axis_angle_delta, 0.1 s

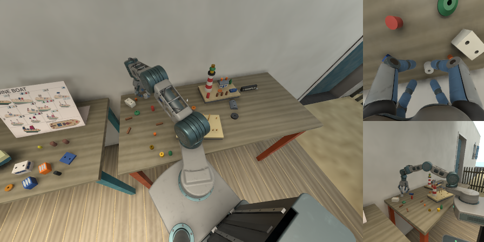R 772 -88 81, 17 -14 -98, 98 14 15, 56, tips 0 -37 158, 37 0 158, 0 38 158, -38 0 158. Base. Head -35 54. Camera 0 120 754, 48 -34 -81, -58 -82 0

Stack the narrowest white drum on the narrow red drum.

position: 2.8 -0.2 -1.4; rotation: 0.06 -0.18 0.98 1.7; gripper: 5.6; thumb: 0.0 -0.1 0.0; index: 0.0 0.0 0.0; middle: 0.0 0.0 0.0; ring: 0.0 0.0 0.0
base: 0.0 0.0 0.0
